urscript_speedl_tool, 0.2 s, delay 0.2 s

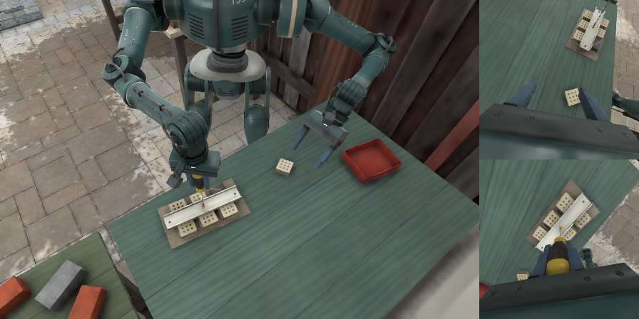R -104 667 410, 0 100 1, -99 0 17, 28. L 195 702 525, -49 77 -41, -64 0 77, 80. Base. Camera 837, 0 81 59, 100 0 0

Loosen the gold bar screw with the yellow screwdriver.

speedl(in_tool([0.012, 0.000, -0.002, 0.01, 0.00, 2.16]), a=5) # right
rq_move(255) # right
speedl(in_tool([0.000, 0.000, 0.000, 0.00, 0.00, 0.00]), a=5) # left
rq_move(70) # left
set_base([0.000, 0.000, 0.00])
